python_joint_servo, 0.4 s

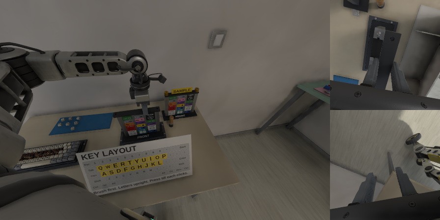R joints 109 94 -101 127 -86 97 -36, 300 -379 260, 0 0 -100, -94 35 0, 44. L joints 92 54 -95 110 -90 86 -4, 416 223 210, 0 0 -100, -87 -49 0, 25. Torso joints 480. Base. Head 19 45. Camera 117 27 555, 67 23 -71, 33 -94 0
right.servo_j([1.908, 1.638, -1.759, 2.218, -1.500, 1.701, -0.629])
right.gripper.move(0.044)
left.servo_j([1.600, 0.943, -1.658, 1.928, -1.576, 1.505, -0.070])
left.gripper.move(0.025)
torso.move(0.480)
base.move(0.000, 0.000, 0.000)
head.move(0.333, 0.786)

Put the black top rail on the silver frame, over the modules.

left.servo_j([1.590, 0.928, -1.655, 1.835, -1.577, 1.501, -0.149])
left.gripper.move(0.000)
